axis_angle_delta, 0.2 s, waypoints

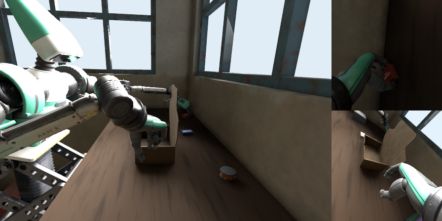R 495 -292 135, 7 15 -99, 49 85 17, 40, tips 15 19 124, 23 74 125, 6 75 125, -10 40 66, -21 39 60. L 765 445 20, 33 34 -88, -72 70 0, 48, tips 15 -12 125, 24 -75 125, 6 -75 126, -10 -40 66, -21 -39 59. Base. Camera 509 -704 360, 8 96 -25, 100 -8 2

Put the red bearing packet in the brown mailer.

right position: 0.0 0.0 0.0; gripper: 4.1; thumb: 0.0 0.0 0.0; index: 0.0 0.0 0.0; middle: -0.1 0.0 -0.1; ring: 0.0 0.0 0.0; little: 0.0 0.0 0.0
left position: 0.0 0.0 0.3; gripper: 3.2; thumb: 0.1 -1.2 -0.1; index: 0.0 0.2 -0.1; middle: 0.0 0.3 -0.2; ring: 0.0 0.0 -0.3; little: 0.0 0.0 -0.2
base: 0.0 0.0 0.0
